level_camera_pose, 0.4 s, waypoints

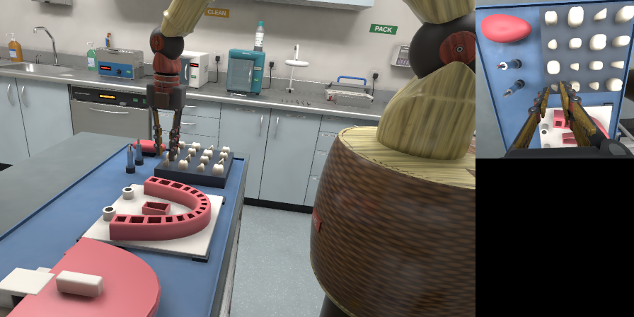R -170 313 783, 0 100 0, 99 0 -11, 26. Base. Camera 404, 4 38 92, 100 -10 0
R458578446500600500599500489026 B500500500

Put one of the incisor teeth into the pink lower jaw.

R457584446500600500599500489026
